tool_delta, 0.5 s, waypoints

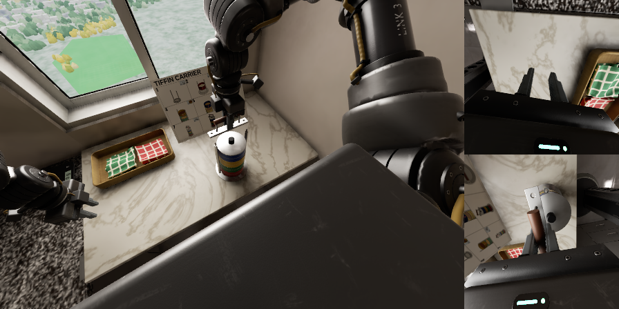R -13 375 361, 0 100 0, 48 0 -88, 15. L -467 535 124, 0 100 0, -32 0 95, 30. Base. Camera 648, 0 84 54, 100 0 0

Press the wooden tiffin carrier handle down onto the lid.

R500525513500500500486 L500500500 B500500500
